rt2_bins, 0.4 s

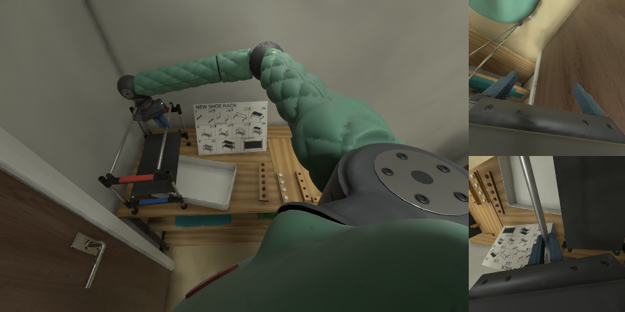R 808 -199 1106, -20 -31 -93, 49 79 -37, 10. L 155 299 696, 49 -6 -87, 21 98 5, 110. Base. Head -38 50. Camera 118 -47 1654, 50 -40 -77, -62 -79 0

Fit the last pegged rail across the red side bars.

0 128 128 127 128 128 128 198 128 128 128 128 128 128 0 128 128 128 128 128
